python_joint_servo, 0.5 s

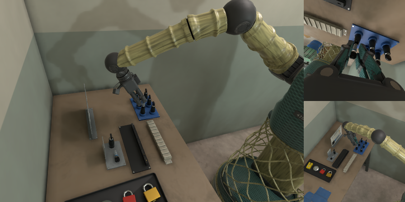R joints 122 0 -28 70 20 -87 155, 791 -418 112, -48 12 -87, -9 -99 -9, 19. Torso joints 542. Base. Camera 1095 246 676, -38 -69 -61, -90 43 9
arm.servo_j([2.126, -0.004, -0.496, 1.222, 0.349, -1.521, 2.708])
arm.gripper.move(0.019)
torso.move(0.542)
base.move(0.000, 0.000, 0.000)

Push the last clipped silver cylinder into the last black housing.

arm.servo_j([2.114, -0.002, -0.493, 1.225, 0.354, -1.505, 2.705])
arm.gripper.move(0.000)
